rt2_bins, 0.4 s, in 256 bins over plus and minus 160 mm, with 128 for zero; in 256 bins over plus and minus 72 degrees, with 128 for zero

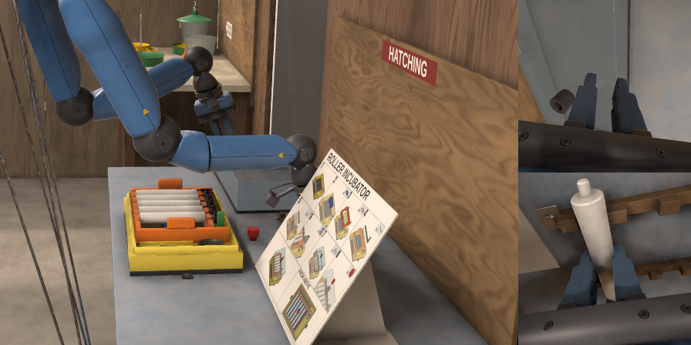R 623 -275 29, 30 -9 -95, 26 97 -1, 23. L 565 150 164, 37 -5 -93, -81 47 -35, 22. Base. Camera -321 -1832 710, 43 86 -28, 90 -43 5

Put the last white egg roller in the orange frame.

0 128 128 140 128 128 128 210 128 128 128 128 128 128 197 128 128 128
